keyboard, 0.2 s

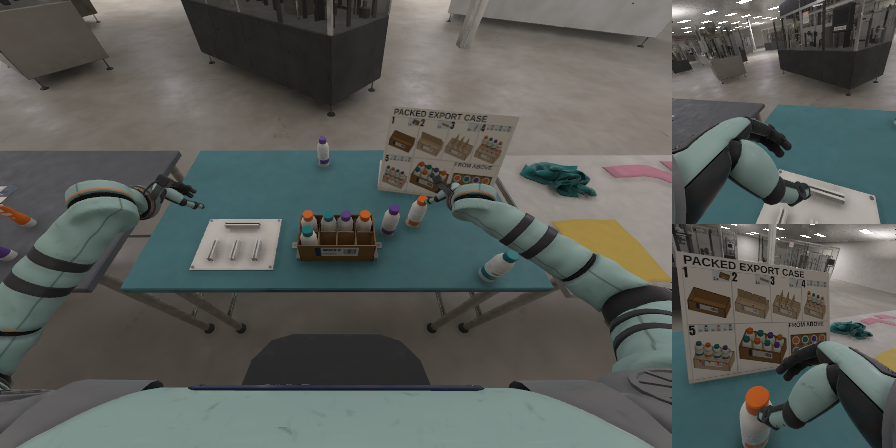R 293 492 464, -37 81 44, 77 0 64, 44, tips 13 11 105, 20 67 106, 6 68 105. L -349 407 377, 43 82 39, 67 0 -74, 44, tips 13 -11 105, 20 -67 105, 5 -68 105. Base. Head 0 53. Camera 650, 0 80 59, 100 0 0

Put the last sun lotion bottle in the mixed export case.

R> a10 f18 w9 x3 thumb 0 3 0 index 0 -3 0 middle 0 -3 0
